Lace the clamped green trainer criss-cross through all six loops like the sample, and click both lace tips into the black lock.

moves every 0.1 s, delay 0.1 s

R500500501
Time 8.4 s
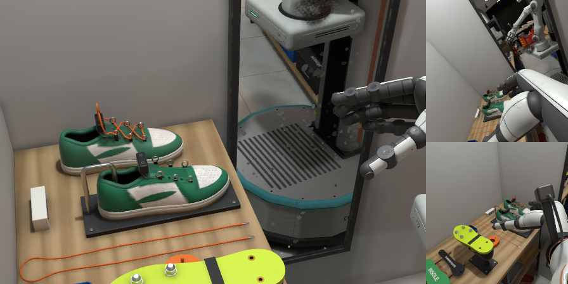C538 R548636429407537494494501600136t521485675i530648677m506649678r482650673l460647646e647597493

R500497501
R500490501e500491500
R500483500e500482499
R500482500e500479499
R500487501e500485500
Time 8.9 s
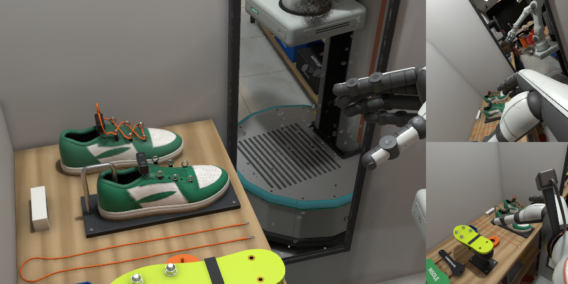C538 R548630429407537494494500600136t521485675i530648677m506649678r482650673l460647646e647591493

hold
hold
hold
hold
hold
B502505500
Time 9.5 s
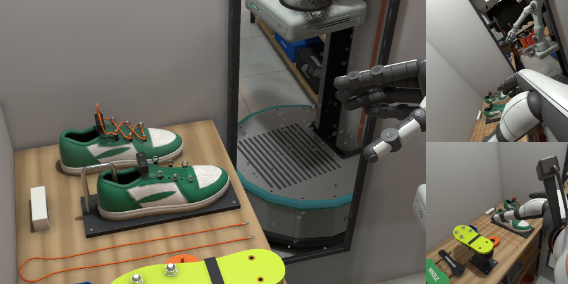C538 R548629429407537494494500600136t521485675i530648677m506649678r482650673l460647646e647589493

B508516500
B515530500
B520540500
B523545500
B521542500
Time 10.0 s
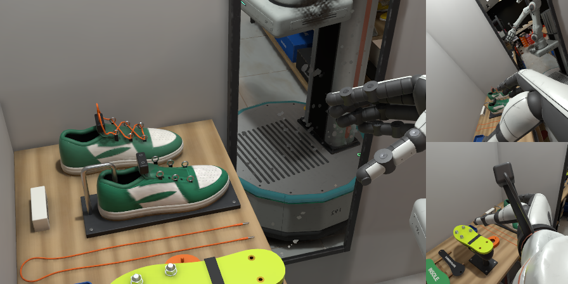C538 R541629412407537494494500600136t521485675i530649677m506649678r482650673l460647646e640589477

B516532500
B508517500
hold
hold
hold
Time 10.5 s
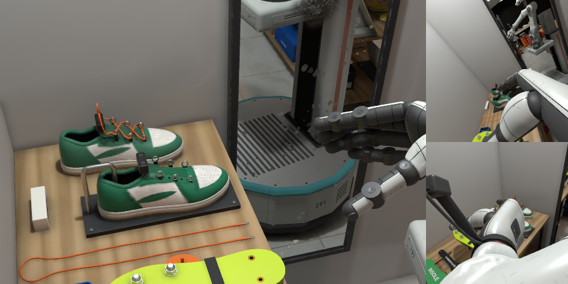C538 R536628403407537495494501600136t521484675i530649677m506649678r482650673l460647646e636589468

hold
hold
hold
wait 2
Ri499500500m500490500r500498500
Ri496500500m500454491r500472500l501489505
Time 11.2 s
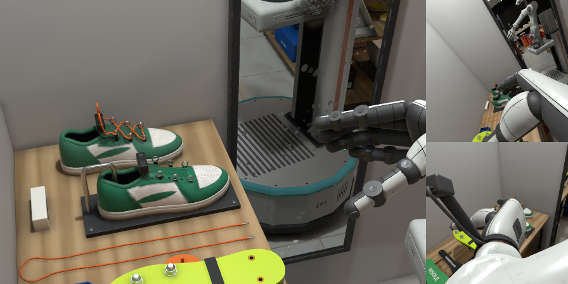C538 R536628403407537494494500600136t521484675i530649677m506649678r482650673l460647646e636589467

Ri493500499m502423461r501427480l505450508
Ri493500499m503429436r503413438l510414480
Rm507462445r504441426l509423439
Rm502490467r503480449l507460437
Rm499498488l501495459
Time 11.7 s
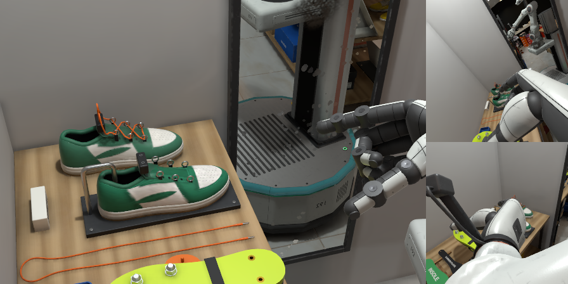C538 R537628403407537494494501600100t521484675i522648676m509563615r485557606l471554610e636589467

Rm500499494r500500497l500502491
Rr500500497l501500497
Rr500500497l500500498
R496501501501500500500t500504501i500488502r500501495l500501496
R488505503505502499500t500510501i500483502
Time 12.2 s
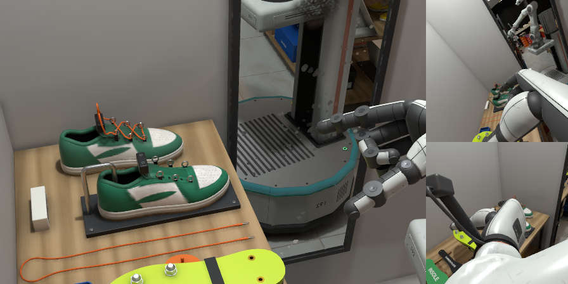C538 R536629403407537494494500600100t521484675i522648676m509562606r486556597l470554587e636589467

R478509507509503497500t500511501i500483501
R467512511512502496500t500513500i500487500
R460514517515501495500t500512500i500487500
R454514524518500493500t500513500i500487500
R451513529519498492500t500513500i500487497
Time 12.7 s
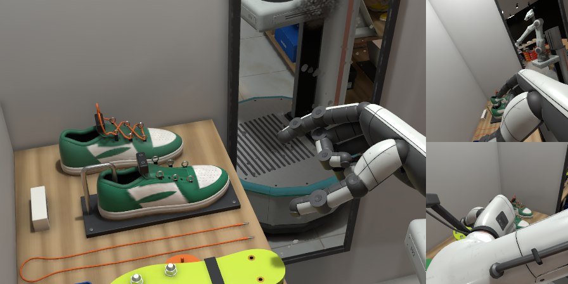C538 R518636411411545507496476597065t522505676i522620678m509562606r486557594l470556584e636586454

R452512534519495491500t500512500i500487489
R454511537520493489500t500511500i501488482
R458510539520491488500t500510496i502489482
R463510539520489487500t500510489i502490489
R469510539520487487500t501510482i502489496
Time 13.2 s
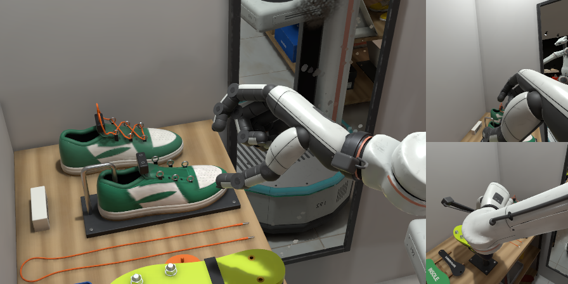C538 R494644432422561514473447580036t522523673i524599657m509562606r486557594l470556584e638585446

R476509536519486487500i501489500
R481510533518485487500t501508488i500495500
R486511530517485487500t501511494i500495500
R491512527516484487500t501511497
R495513525515484486500
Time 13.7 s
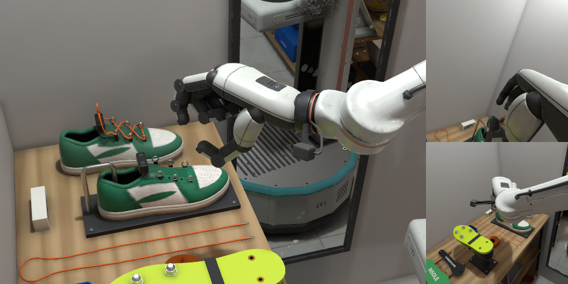C538 R485651448435575515441438551018t523537655i525589657m509562606r486557594l470556584e642586442

R498514524514484486500i500499500
R501516523513483486500t501502500
R503516522512483487500
R505516521510482487500t500504500
R506518521508482486500t500502499i500497499m500500499r500500499
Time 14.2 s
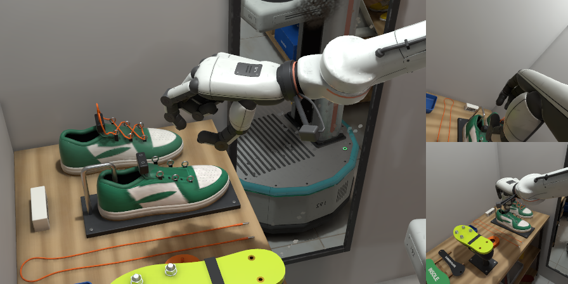C538 R487661461454587516412453509011t524543655i525588657m509562606r486557594l470556584e641585436

R507519522506482485500t500501500i500499500m499500500r500499500
R508519523504482486500t500501499i500498499r500500499
R508521525502483486500t500501500i500501500r500500501
R506522528500483486500
R505523530497483487500
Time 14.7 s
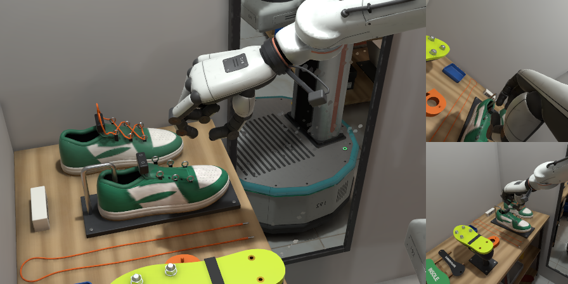C538 R492673474475596510406478475008t524545654i525587656m508562606r486557594l470555584e625584438

R504523530495485488500
R503522527494488490500
R502519522494491493500
R501514516496494495500
R501506507498497497500
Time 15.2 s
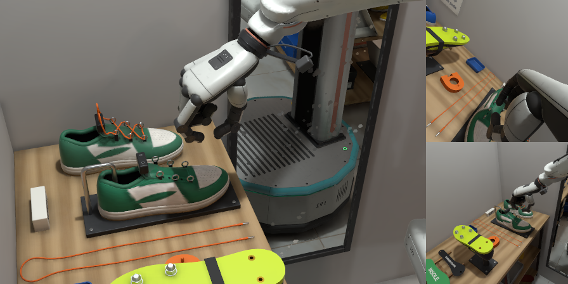C538 R495684486490599496411489457008t524545654i525588656m508562606r486557594l470555584e606587452

hold
R501498499
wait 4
R501499499
hold
hold
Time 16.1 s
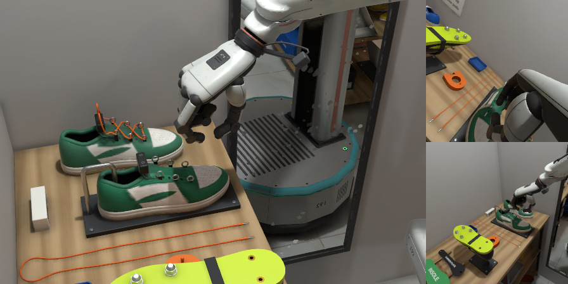C538 R495684486491599495411490456008t524545654i525588656m508562606r486557594l470555584e606587452

R505513494501494500500
R509528488501488499500
R511538484502482497500
R513541483502478496500
R514543482503476497500
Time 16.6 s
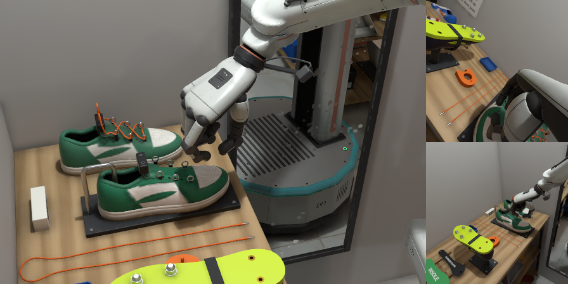C538 R498694482494600496419493442008t524545654i525588656m508562606r486557594l470555584e601589455

R513542482503476497500
R513538483503479497500
R512535485502484498500
R511528487501491499500
R509521491500497500500
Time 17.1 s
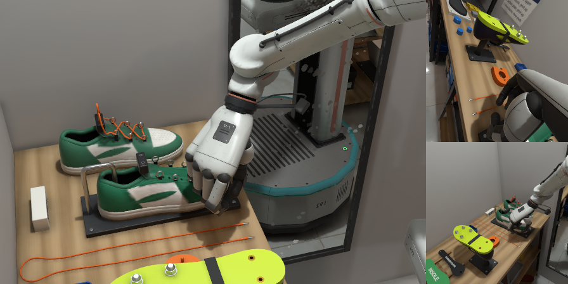C538 R505718472500600500450500413008t524545654i525588656m508562606r486557594l470556584e588595460

R505511496
hold
R501499500i501500500
hold
hold
hold
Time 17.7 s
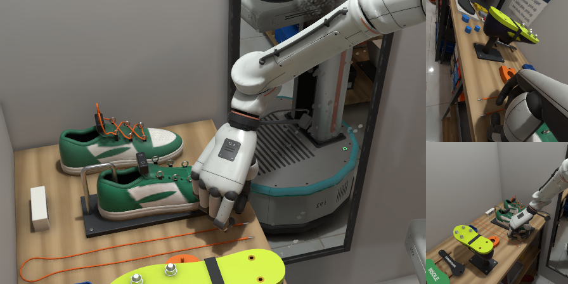C538 R507723470500600500451500413008t524545654i526588656m508562606r486557594l470556584e588595460

R502506501500499500500i499500500m501500500
R504512502
R504514501
R502511500
R501506500
hold
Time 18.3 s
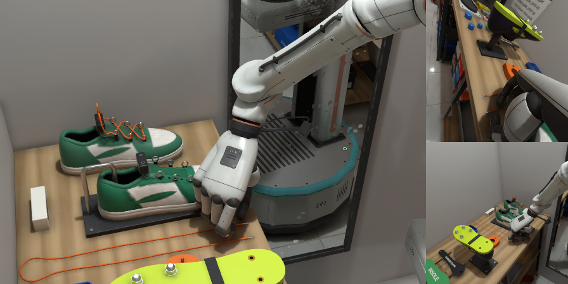C538 R508728471500600500452500412008t524545654i525588656m509562606r486557594l470556584e585597462

hold
R501501500t500500501i499500501
R501502500t500503501i500498501
Rt500505500i500496501
hold
Rt499504500i500496501
Rt499503500i500496501
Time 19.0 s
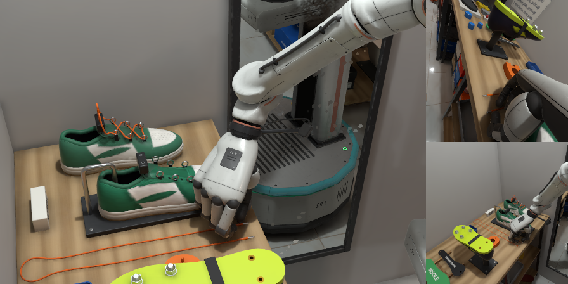C538 R508729471500600500452500412002t525549655i526584656m509562605r486557594l470556584e585597462

Ri500496501
Rt499503500i500496501
R501502500500499499500t500504500i501496501
Rt500504500i500496501
Rt500504500i500496501
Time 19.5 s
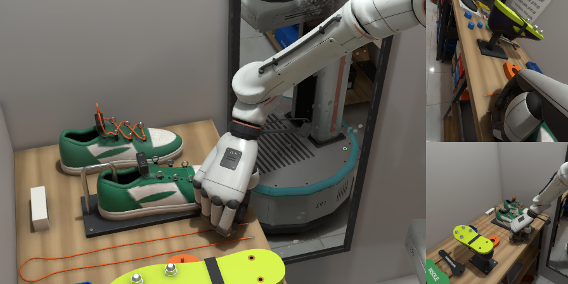C538 R508729471501600500452500412000t524554655i526578656m509561605r486557594l470556584e585597462

Rt500504500i500496501
Rt500504500i500496501
Rt500502498i500498499r500500499
Rt501509494i502492495m500500496r500500496l500500497
Rt502517490i503484490m500499495l501500496
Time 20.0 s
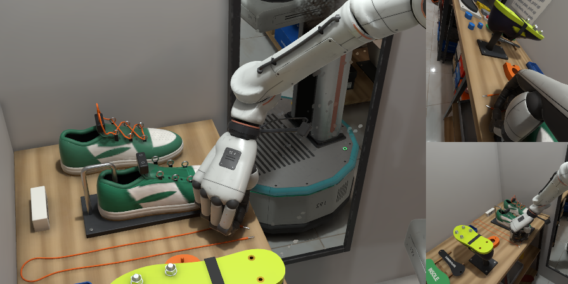C538 R508728471501600500452500412000t524557655i526575656m509561605r486557594l470555584e585597462

Rt503519489i504482489r500500496l501501496
Rm500500495r500500496l501501496
Rm500500495r500500496
Rt503519490r500501496l501501497
Rm500500496r500501496l500501497
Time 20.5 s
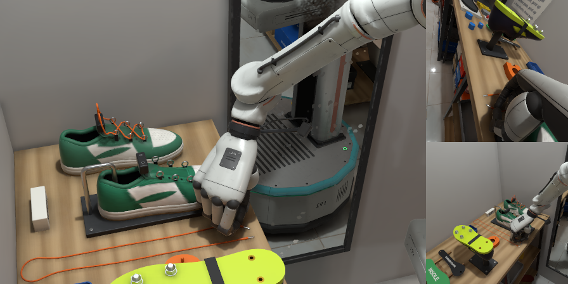C538 R508729471501600500452500412000t524557654i527575656m509561597r486557587l470557578e585597462

Rm500500496r500501496l500501497
R500500500
R500490500m500501496r499501497l500501497
R500479500500499501500
R500477501501493505500m500502498r499502498l500501498
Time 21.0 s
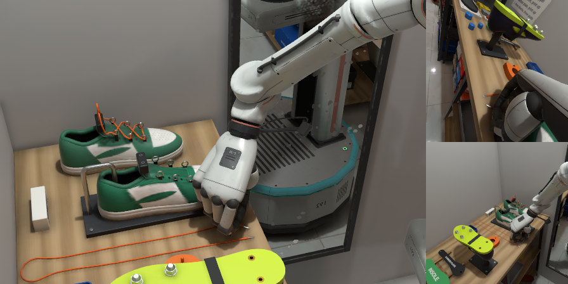C538 R508726471501600500453500412000t524558655i526575656m510562591r486558582l469558574e587596461

R500482501501486508500m500502498r500502498l500501499
R498484502502479509500
R496485503504475509500r500502498
R495486503505472509500
R495487504506469508500
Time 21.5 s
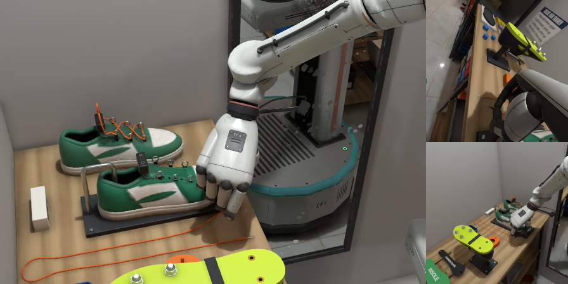C538 R506717472486599502480500402000t524558655i526575656m510564589r486560580l469560572e588595460

R495487504507469508500
R495488504508469508500
R496488504508469507500
R496489504509469506500
R497489504509469506500
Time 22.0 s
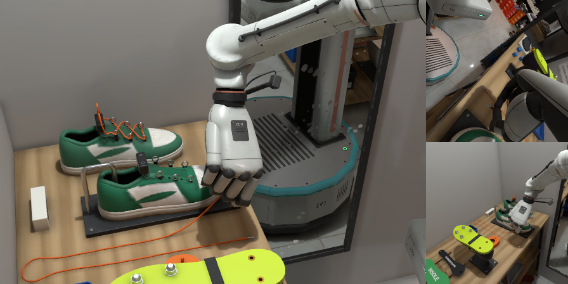C538 R502709475468595502543516411000t524558655i526575656m510564589r486561579l469560572e585596458

R497489504508470506500
R496489506507469505500
R496490507507469504500
R495492508507469503500
R494494510507469502500
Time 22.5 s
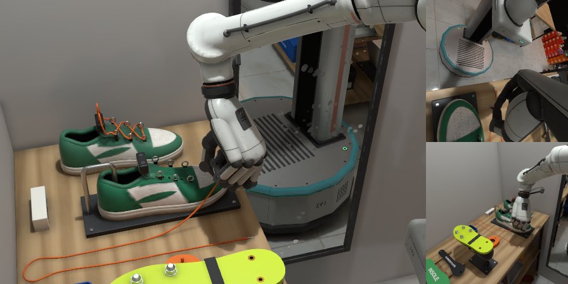C538 R499704478460591492582533454000t524558655i526575656m510564589r486561579l469560572e583596456

R492497512506469501500
R492500514505469499500
R491502514504471497500
R490503513503475496500
R489505512502482496500
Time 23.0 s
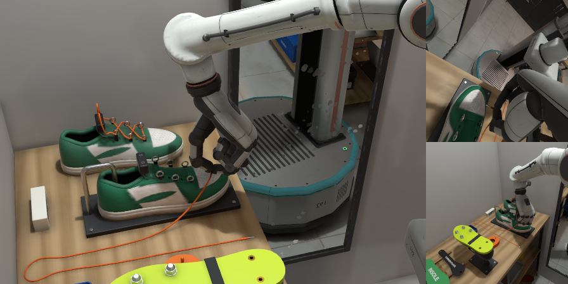C538 R495703485470593477594532510000t524558655i526575656m510564589r486561579l469560572e574602457

R486507509502489496500
R483509502502495498500
R482509496
R489505496
hold
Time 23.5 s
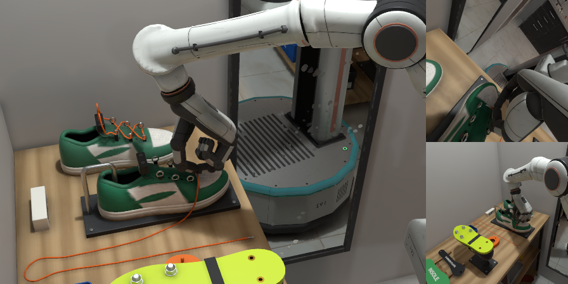C538 R487707487479595475593527525000t524558655i526575656m510564589r486561579l469560572e565610458

R500500499500500501500
hold
R500500500
R499500505
R497501510502500500500
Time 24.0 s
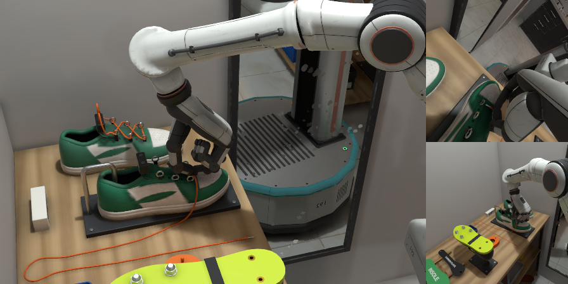C538 R486707488479594475593528525000t524558655i526575657m510564589r486561579l469560572e565611458

R497501511504499501500
R498502508506499502500
R498501506509500504500
R499501504510500504500
R500500502
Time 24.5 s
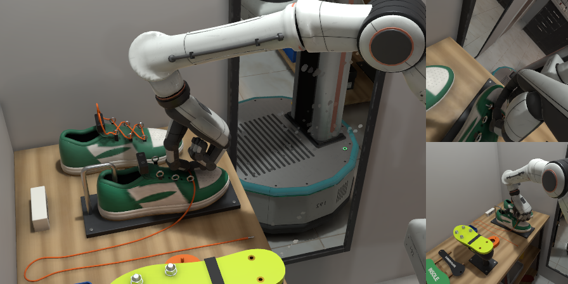C538 R484709493475596486592528529000t524558655i526575657m510564589r486561579l469560572e565609457

R500500500503500501500
hold
hold
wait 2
R502499500
hold
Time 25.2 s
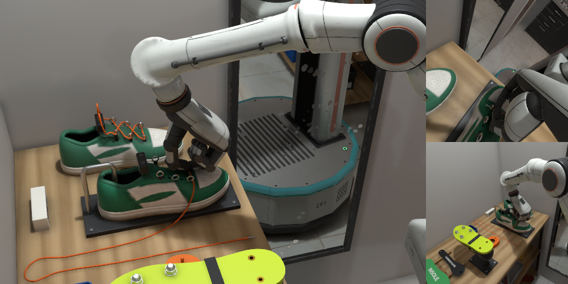C538 R484709493475596489591528530000t524558655i526575657m510564589r486561579l469560572e566609456

R502499500
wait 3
Rt503516490i504484490m500500501r500500501l501499501
Rt502507495i502494495m499501505r500498506l502497504
Rt501495499i500505499m499500509r500497512l501498506
Rt500491500i499509500m500498509r500499508l501498507
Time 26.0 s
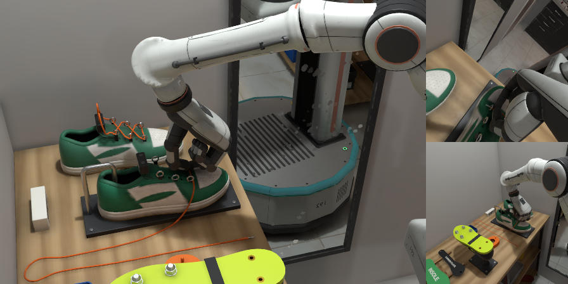C538 R484709493475596489591528530000t524557654i527575656m509564592r486559583l470558575e566609456

Rt500490501i498510501m500499506r500499504
Rt500494501i499506501m500500503r500500503l500499502
Rm500500503l500500502
Rt500501500i500499500m500500503r500500503l500500502
R502495500m500500503r500499502l501500502
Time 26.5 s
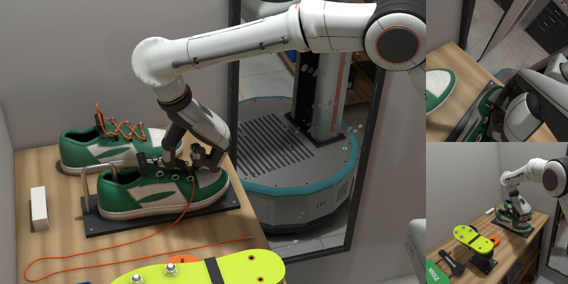C538 R484709493475596489591528530005t525548655i526585656m509563601r486558592l469556581e566609456

R503488500m500500503r500499502l500500502
R503486500l501500502
Rm500500502
R501498500m500499502l501499501
hold
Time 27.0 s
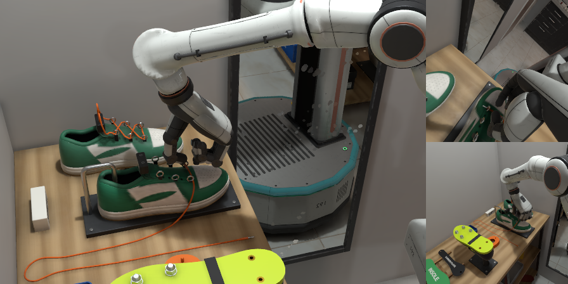C538 R485705493474596489591528530003t525549655i525584656m509562604r486557594l470556584e567607456

hold
R499499506494500499500
R497499513489500499500
R496500516486499499500
R497501513486498500500
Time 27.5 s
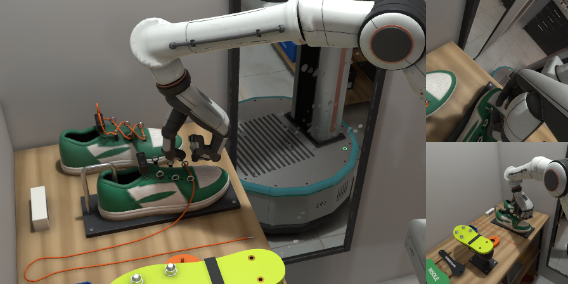C538 R484705497476594476592530526002t525549655i525584656m509561605r486557594l470555584e564612462

R497505509488499500500
R496510505490499500500
R496512500494499500500
R498510498
R500505497
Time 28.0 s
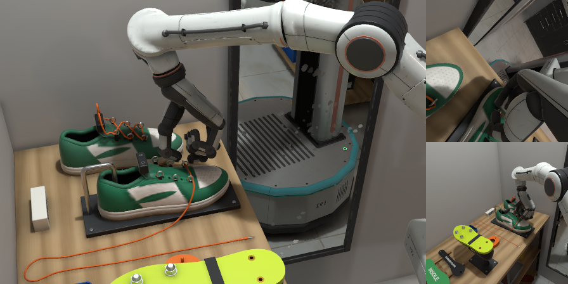C538 R481710498477589462591534523002t525549654i525584656m509561605r486557594l470555584e560620468

hold
Rt499499500
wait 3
R502500498t499502501i500497500
Rt499504500i500495500
hold
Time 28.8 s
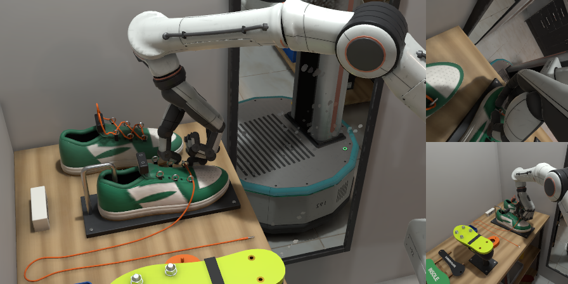C538 R482710498476589462591534523000t526550655i526582657m509561605r486557594l470555584e560619468

Rt499504500i501495500
Rt499504500i501495500
Ri500495500
Rt498504500i500496500
Rt498504500
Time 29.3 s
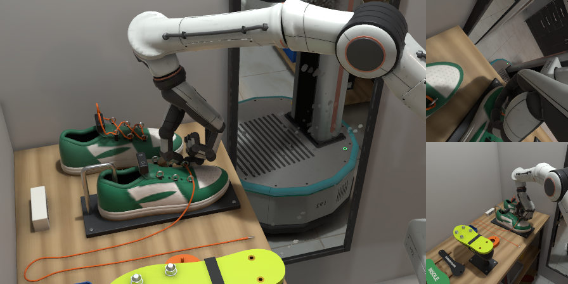C538 R482710498476589462591534523000t526554655i526576657m509561605r486557594l470555584e560620468

Rt498504500
Rt498501499i500498499
Rt499505497i501493497m500501497r500500497l500501498
Rt499509494i502489494m500499495r500500496l501500496
R501499499501500501500t500511494i502489494r500500496l501501496
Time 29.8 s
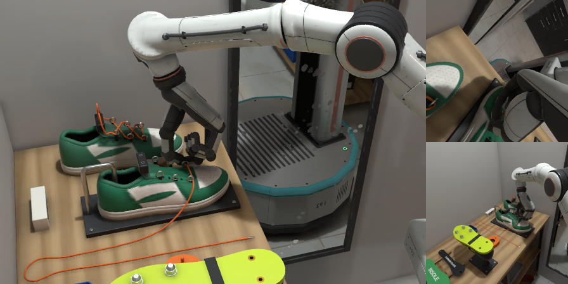C538 R482710498476589462591534523000t526556655i527573656m509562602r486557592l470556582e560620468

R501499503504502504500m500500495r500500496l501501496
R500498508508503508500m500500495r500500496l501501496
R500497511511505510500r500500496
R501495513511506510500m500500496r500501496l500501497
R505487517507504506500m500500496r499501496l500501497
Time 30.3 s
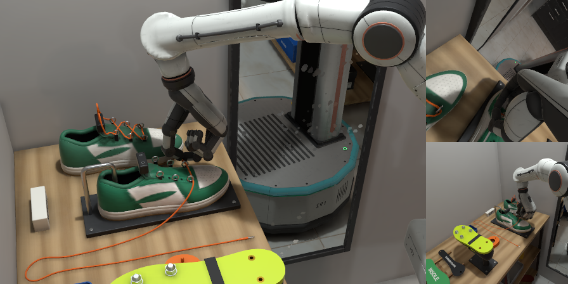C538 R481710503462590476588543522000t526557655i527573657m510561596r487557586l470557577e567610464

R510478521503502503500
R513473516499505504500t500510495i502492495m500501496r499501496l500501497
R515473508497511506500t500506497i501495497
R517471504495518508500t500505497i501496498m500501497r500502497l500501498
R519470504493523509500m499502498l500501499
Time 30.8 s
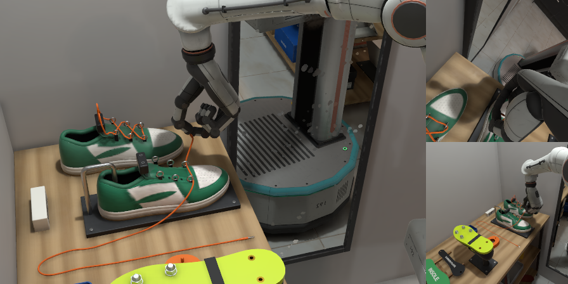C538 R487697510450585483585552506000t526557655i527573657m510562590r486558581l469559573e579601464

R519469504491527507500t500506496i501495497r500502499
R517469504488529504500t500508496i501494497r499502499
R515470504485530501500t501509495i501493496
R515471505484529499500t501510495i502492495
R514472505482528497500t501511494i502491494
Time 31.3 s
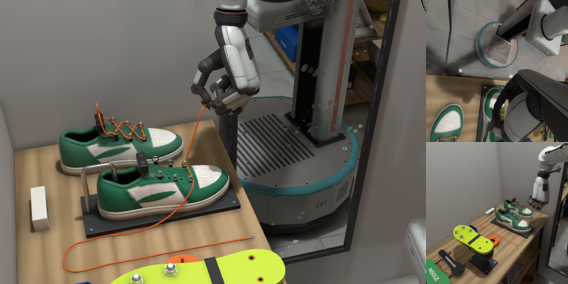C538 R495680513438578498569553451000t525556655i527573657m509564589r485560579l469560572e591595464

R513473505481527496500t501512494i502490494
R512475506480526495500
R512476506479526495500t501511494
R512478505479526494500
R510483502479525494500
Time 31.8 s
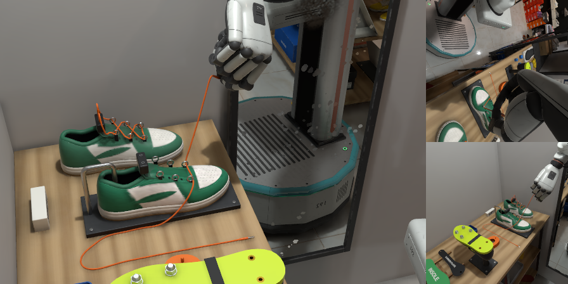C538 R502666516444583500534522409000t526557655i528573657m509564589r485560579l469560572e594596471

R504499497479525494500
R497515492479525493500
R494523489479525493500
R494524489480525493500
R495524490481526494500
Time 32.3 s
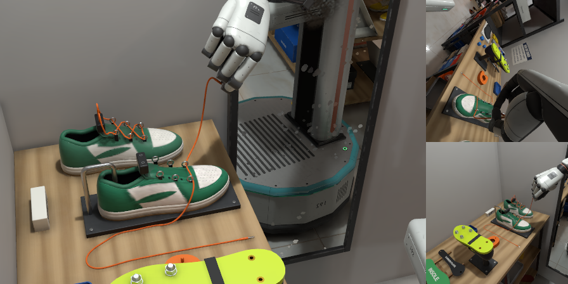C538 R501673512453588491487483402000t526557655i528573657m509564589r485560579l469560572e595597474

R495525489482527494500
R495525488483527493500
R494526488485528493500
R492528491488529492500
R491530494490530491500
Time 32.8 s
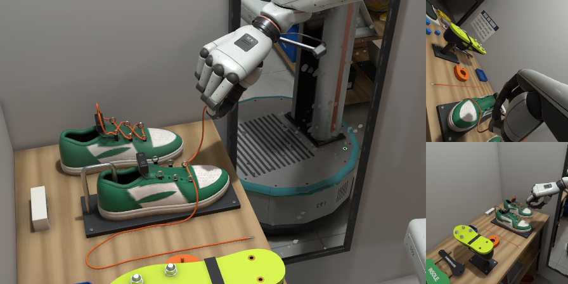C538 R498686506459590486442462428000t526557655i528573657m509564589r485560579l469560572e598595472

R488531499493529490500
R487530501497526488500
R490528498500522488500
R495523491502516491500
R502519479503509494500t502512494
